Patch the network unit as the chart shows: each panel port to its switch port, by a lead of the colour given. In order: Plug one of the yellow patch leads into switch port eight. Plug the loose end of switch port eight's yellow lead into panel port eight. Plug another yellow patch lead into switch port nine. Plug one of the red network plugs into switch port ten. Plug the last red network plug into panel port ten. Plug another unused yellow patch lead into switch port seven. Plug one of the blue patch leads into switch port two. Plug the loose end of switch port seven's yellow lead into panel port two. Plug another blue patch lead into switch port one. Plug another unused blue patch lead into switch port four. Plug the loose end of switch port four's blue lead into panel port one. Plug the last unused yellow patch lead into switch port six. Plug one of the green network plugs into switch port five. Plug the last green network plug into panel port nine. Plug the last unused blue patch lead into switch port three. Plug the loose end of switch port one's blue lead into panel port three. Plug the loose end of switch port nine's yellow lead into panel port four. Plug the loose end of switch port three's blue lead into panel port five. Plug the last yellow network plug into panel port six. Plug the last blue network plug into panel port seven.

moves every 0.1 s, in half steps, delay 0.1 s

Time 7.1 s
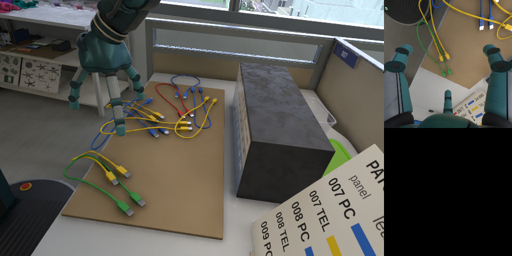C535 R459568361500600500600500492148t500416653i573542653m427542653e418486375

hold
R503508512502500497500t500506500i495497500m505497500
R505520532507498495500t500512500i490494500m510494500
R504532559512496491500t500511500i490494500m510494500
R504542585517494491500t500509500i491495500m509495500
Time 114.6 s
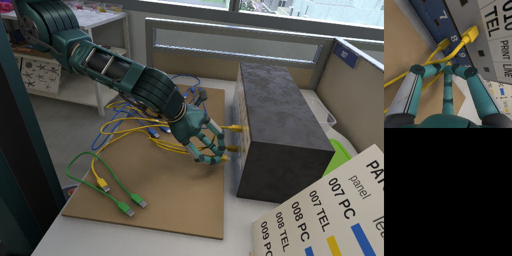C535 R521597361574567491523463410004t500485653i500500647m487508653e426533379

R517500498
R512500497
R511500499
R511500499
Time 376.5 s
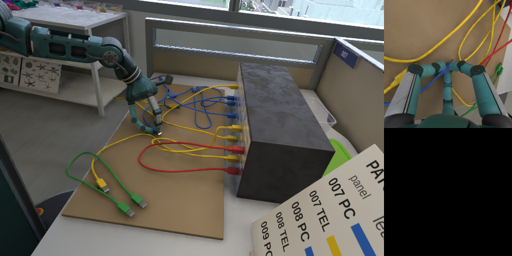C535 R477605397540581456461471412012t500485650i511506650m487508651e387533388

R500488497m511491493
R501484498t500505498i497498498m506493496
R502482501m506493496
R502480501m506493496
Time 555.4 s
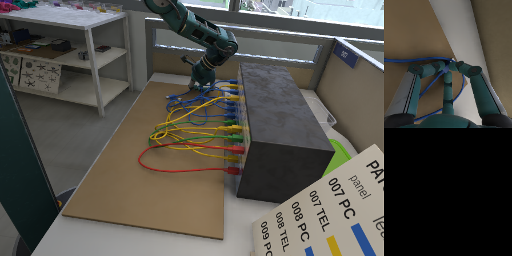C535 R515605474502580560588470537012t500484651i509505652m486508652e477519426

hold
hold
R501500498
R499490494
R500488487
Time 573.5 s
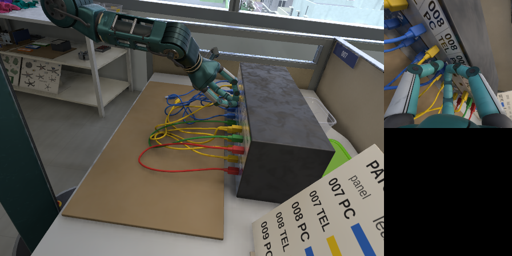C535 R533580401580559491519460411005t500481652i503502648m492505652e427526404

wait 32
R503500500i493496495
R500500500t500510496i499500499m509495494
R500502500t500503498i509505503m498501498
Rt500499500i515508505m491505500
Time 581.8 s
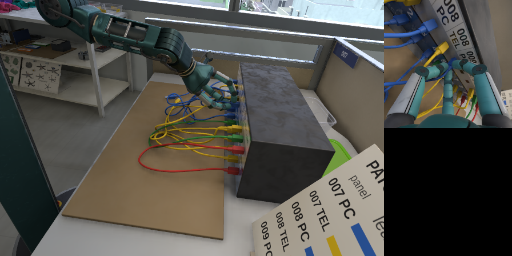C535 R530583403581558490519459411007t500492652i516509652m493504652e424526404

Rt500498498i493496497m500500498
Rt500491500i499499500m492504500
Rt500491500m491505500
Rt500492500m492505501
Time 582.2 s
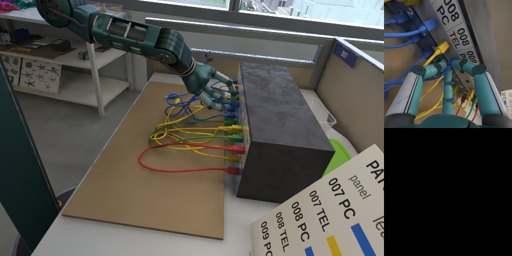C535 R529584403581558490519459411013t500486652i516509652m489506651e423526404

Rt500497500m496502501
R496500502m499500501
R493498502t500498501i502501500m498501501
R485492503t500497501m499501500
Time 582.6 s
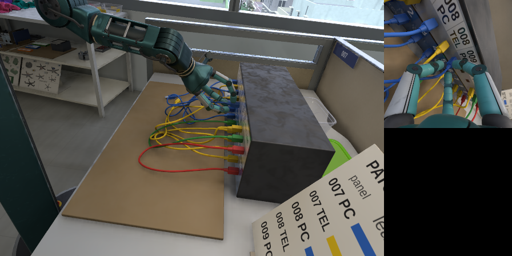C535 R529584403581558490519459411021t500481652i516509653m484509653e423526404

R478480503
R472460503t500499500
R471446505
R478450503t500501500
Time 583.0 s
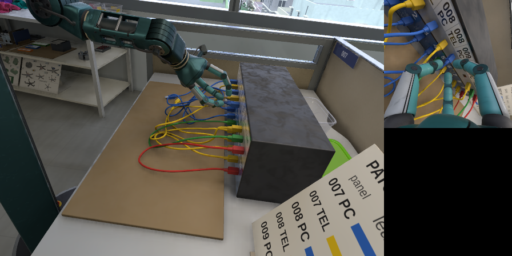C535 R524577404580559490519459411025t500479653i518510653m483510653e418526405

R487466500
R494482501
R499492502
hold
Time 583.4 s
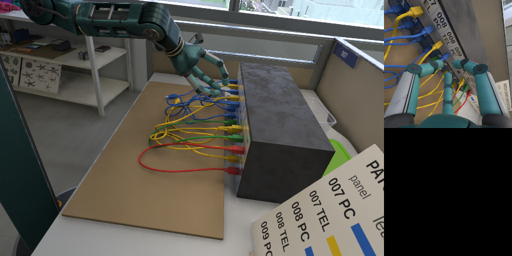C535 R521571404580559490519459411024t500480653i518510653m483510652e413526406

hold
hold
R486502514499488502500
R469502529498476503500
R448504546497462508500
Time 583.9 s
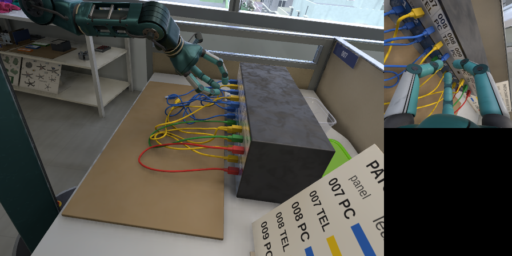C535 R520571405581559493522459412024t500480653i518510653m483510652e413526406

R435504556494450511500
R431504558493444512500
R433506556493444512500
R442514551493444512500
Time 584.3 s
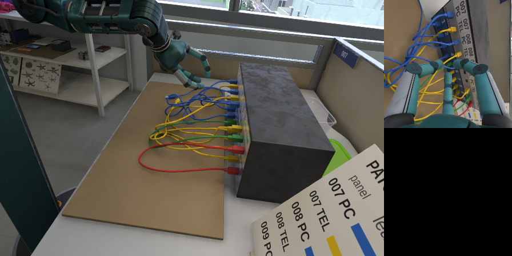C535 R507572417575564516552458426024t500480653i518510653m483510652e409525407

R450524544492444514500
R461536540492444514500
R469546536492444514500
R474552530493444515500
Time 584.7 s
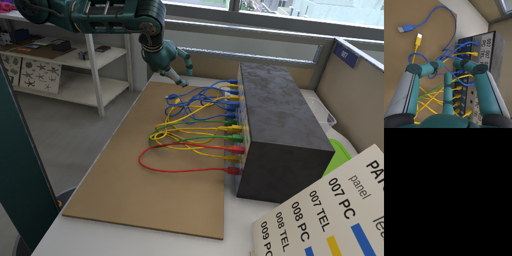C535 R495577427557572540581460456024t500480653i518510653m483510652e411526406

R477554525492448514500
R482544519493456512500
R484530513494466511500
R489518507497478508500
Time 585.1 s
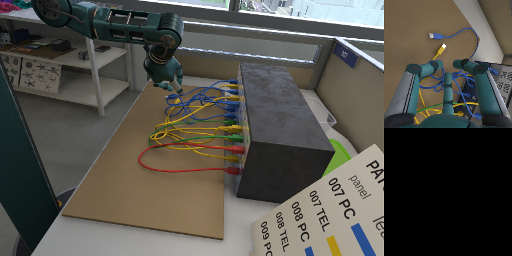C535 R489588433532579553594467492024t500480653i518510653m483510652e422526405

R493510505498488503500
hold
hold
hold
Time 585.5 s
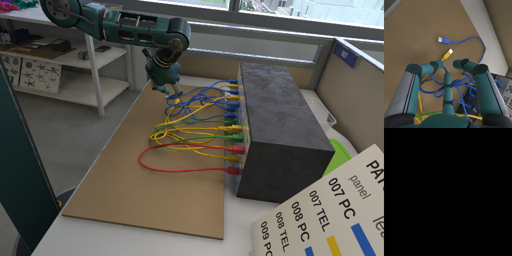C535 R488591434524581554595470503024t500480653i518510653m483510652e426526405

R508524522499492502500
R515548542500484503500
R515554542499488502500
R510548529
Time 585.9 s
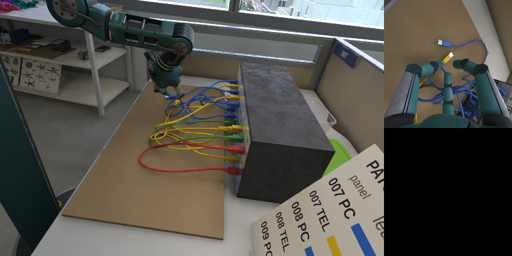C535 R489596439520581555595471508024t500480653i518510653m483510653e431526405

R506542518500500500500
R503534510
R500520503
Rt500502500i497498499m502499500
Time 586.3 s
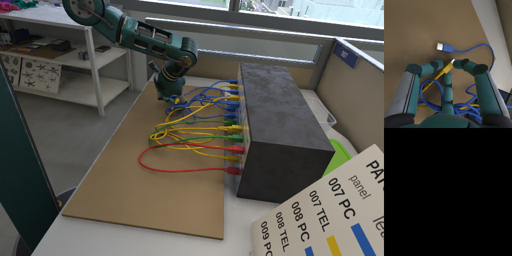C535 R490604443518581556595471510023t500481652i518510653m483510652e437524407

R502510501t500503501i495497500m504498501
Rt500503501m504498500
Rt500504501i496498500m504498500
Rt500499500i495497500m500500499
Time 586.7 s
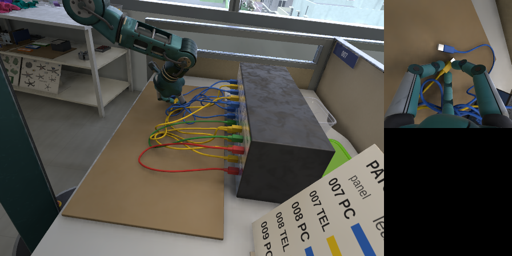C535 R490605443518581556595471511017t500483652i514508653m485509653e438524407

Ri495497500
Ri495497500
Rt500501500i497498498m502499499
Rt500505498i493496495m507496497
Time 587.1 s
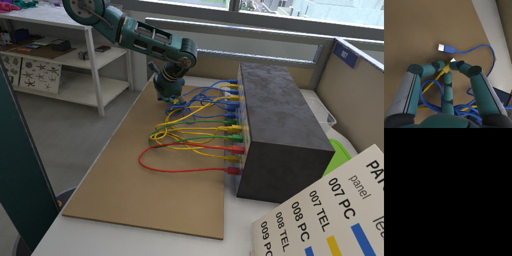C535 R490605443518581556595471511014t500483652i510506653m485509652e438524407

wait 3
R503508500
R503510500
hold
hold
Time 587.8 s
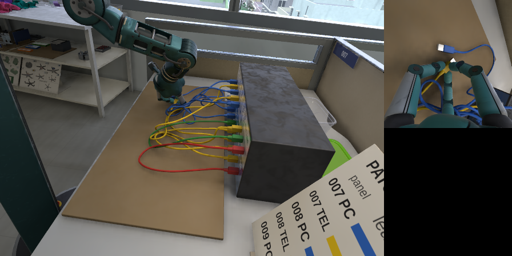C535 R490605444518581556595471510012t500484651i510506651m486508651e438524407

R504502501
R504494501
R504488501t500505498i493496497m507496497
R502484501t500506498i494497498
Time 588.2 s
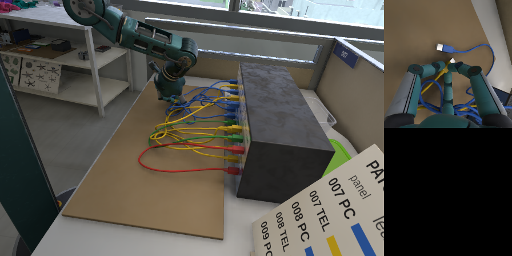C535 R491604444519581556595471510009t500484651i506503649m486508652e437525407

R497482500t500507498i495497498m509495496
R497480500t500507497i495497497m509495495
R496476499503500500500
R493472499504502498500
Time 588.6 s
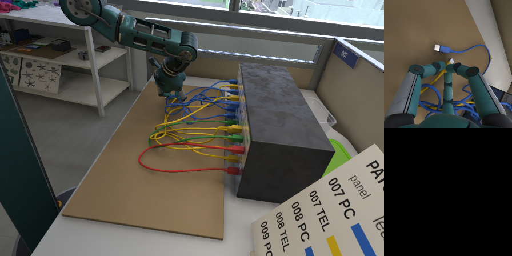C535 R490600444519581556595471510006t500485652i503502649m487508652e436525407

R483468499508504496500
R468468498514508496500i498499499
R445478489520516490500
R429486477521528489500
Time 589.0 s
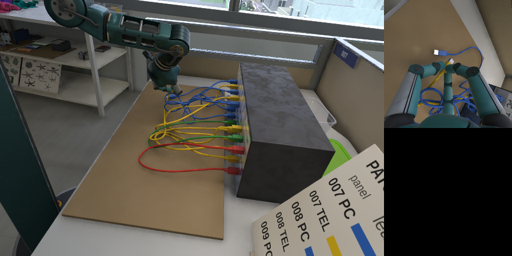C535 R486593443524576561595468503006t500485652i503502648m487508652e427526405

R428474449515540491500t500508497i496498498m510494495
R444458425507550495500t500507497i497498498
R468452421501556498500t500508497i496498498
R494454424498558499500t500509496i495497497m512493494
